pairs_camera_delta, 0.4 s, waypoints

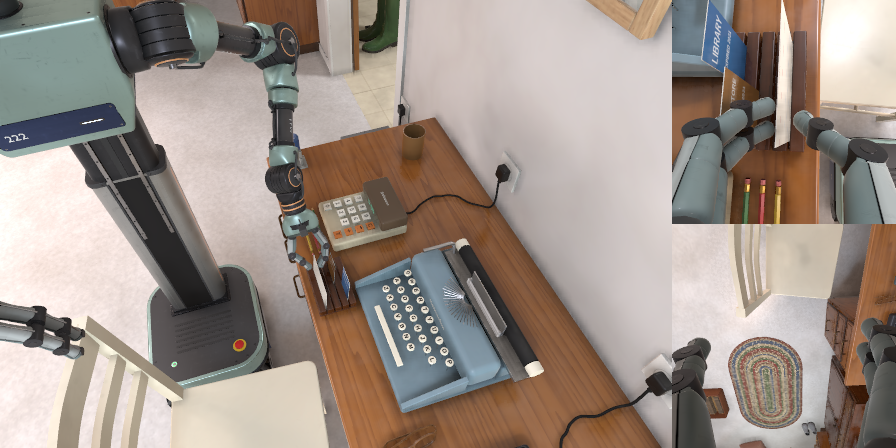R -371 151 514, 5 62 78, 96 -25 14, 126, tips 0 -75 146, 12 74 147, -12 74 147. L -57 100 1195, 29 90 33, -95 32 -4, 16, tips 0 17 145, 12 -16 147, -12 -16 147. Camera 1068, -5 -62 -78

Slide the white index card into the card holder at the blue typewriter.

R: rotation rx=+0.0 ry=+0.1 rz=+0.0 | L: position x=+0 y=+0 z=+0 grip=-10 thumb thumb_x=+0 thumb_y=-5 thumb_z=+0 index index_x=+0 index_y=+5 index_z=+0 middle middle_x=+0 middle_y=+5 middle_z=+0
